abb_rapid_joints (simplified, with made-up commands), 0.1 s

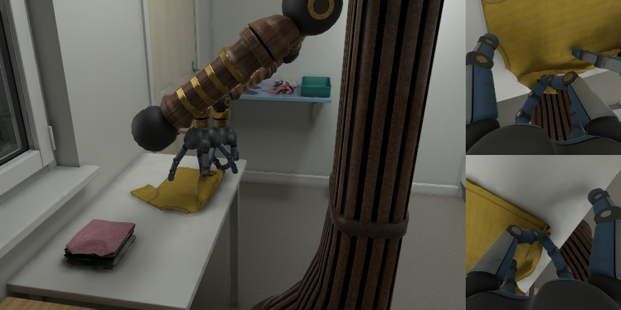R joints 80 65 -132 122 45 -74 -101, 405 -309 840, 0 0 -100, -93 36 0, 0, tips 0 -11 174, 116 0 177, 0 7 172, -116 0 177. L joints 18 54 -104 108 52 -90 -151, 429 -105 904, -1 0 -100, 41 -91 0, 0, tips 0 10 176, 116 0 177, -1 -4 172, -115 0 177. Torso joints 509. Base. Camera 85 1178 1521, 17 -91 -38, -98 -18 -1
T_ROB_R: MoveAbsJ [80.5,64.7,-132.0,122.3,44.5,-73.7,-100.6], v10, fine, tool0;
T_ROB_R: g_MoveTo 0.0;
T_ROB_R: Set_thumb [0.0,-11.1,173.9];
T_ROB_R: Set_index [115.9,0.1,176.7];
T_ROB_R: Set_middle [0.1,7.1,171.7];
T_ROB_R: Set_ring [-115.9,0.1,177.2];
T_ROB_L: MoveAbsJ [17.8,53.5,-103.7,108.1,51.6,-90.2,-150.9], v10, fine, tool0;
T_ROB_L: g_MoveTo 0.0;
T_ROB_L: Set_thumb [0.0,10.2,175.8];
T_ROB_L: Set_index [115.8,0.0,177.0];
T_ROB_L: Set_middle [-0.7,-4.1,172.2];
T_ROB_L: Set_ring [-115.4,0.0,177.2];
Set_torso [508.6];
Set_base [0.0,0.0,0.0];

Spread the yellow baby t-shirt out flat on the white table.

T_ROB_R: MoveAbsJ [80.0,64.6,-131.5,121.6,44.9,-73.5,-100.9], v40, fine, tool0;
T_ROB_R: Set_thumb [0.0,3.9,163.5];
T_ROB_R: Set_index [116.3,0.0,176.4];
T_ROB_R: Set_middle [0.1,-12.9,156.4];
T_ROB_R: Set_ring [-115.5,0.0,177.4];
T_ROB_L: MoveAbsJ [17.2,54.5,-102.8,105.6,52.2,-88.8,-153.9], v150, fine, tool0;
T_ROB_L: Set_thumb [0.0,-8.2,162.8];
T_ROB_L: Set_index [116.0,0.0,177.1];
T_ROB_L: Set_middle [-0.3,18.1,155.0];
T_ROB_L: Set_ring [-115.7,0.0,177.3];
Set_base [0.1,0.0,0.0];
